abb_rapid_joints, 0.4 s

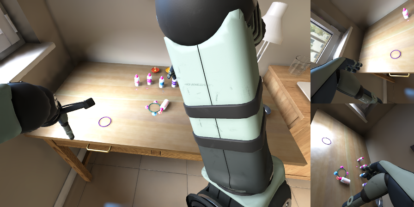R joints 151 -9 -69 123 -63 -11 -22, 405 -389 251, 0 0 -100, 100 0 0, 78, tips 13 -10 103, 16 89 104, 3 71 103, -11 76 103. L joints 152 -4 49 105 43 -14 16, 487 -14 236, 0 0 -100, -100 0 0, 81, tips 13 10 103, 18 -89 104, 3 -89 105, -11 -90 102. Torso joints 633. Camera 116 -51 616, 53 -42 -73, -62 -78 0
T_ROB_R: MoveAbsJ [151.3,-8.7,-69.2,122.9,-63.2,-11.3,-22.4], vmax, fine, tool0;
T_ROB_R: g_MoveTo 77.8;
T_ROB_R: Set_thumb [12.6,-10.3,103.3];
T_ROB_R: Set_index [15.9,88.9,104.2];
T_ROB_R: Set_middle [3.1,71.3,103.1];
T_ROB_R: Set_ring [-10.7,76.1,103.0];
T_ROB_L: MoveAbsJ [152.0,-4.3,49.2,105.2,43.5,-14.1,16.1], vmax, fine, tool0;
T_ROB_L: g_MoveTo 80.6;
T_ROB_L: Set_thumb [12.6,10.3,103.3];
T_ROB_L: Set_index [17.8,-89.0,104.3];
T_ROB_L: Set_middle [3.4,-89.5,105.3];
T_ROB_L: Set_ring [-10.6,-90.1,102.1];
Set_torso [633.0];

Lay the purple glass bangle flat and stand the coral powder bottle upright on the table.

T_ROB_R: MoveAbsJ [151.2,-8.7,-69.2,122.9,-63.2,-11.2,-22.4], vmax, fine, tool0;
T_ROB_R: g_MoveTo 60.8;
T_ROB_R: Set_thumb [12.5,-10.3,103.3];
T_ROB_R: Set_index [12.8,88.9,104.2];
T_ROB_R: Set_middle [5.1,36.3,66.1];
T_ROB_R: Set_ring [-8.6,34.0,57.0];
T_ROB_L: MoveAbsJ [151.9,-4.3,49.2,105.2,43.5,-14.1,16.2], vmax, fine, tool0;
